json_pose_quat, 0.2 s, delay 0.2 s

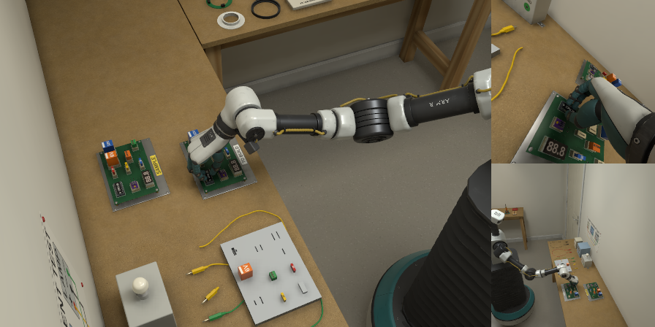R 599 -558 37, 0 -2 -100, 98 -20 0, 9, tips 15 34 124, 24 58 125, 6 57 125, -10 42 58, -21 41 52. Base. Camera 953 172 1140, -33 -51 -80, -84 55 -1
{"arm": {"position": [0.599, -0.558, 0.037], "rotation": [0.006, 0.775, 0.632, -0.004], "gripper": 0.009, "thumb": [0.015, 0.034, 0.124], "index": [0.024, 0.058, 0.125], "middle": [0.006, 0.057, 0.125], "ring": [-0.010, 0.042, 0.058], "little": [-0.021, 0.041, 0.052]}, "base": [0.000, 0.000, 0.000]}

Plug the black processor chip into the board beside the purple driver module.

{"arm": {"position": [0.603, -0.559, 0.036], "rotation": [0.007, 0.755, 0.655, -0.009], "gripper": 0.000, "thumb": [0.016, 0.042, 0.122], "index": [0.023, 0.055, 0.124], "middle": [0.006, 0.054, 0.124]}}
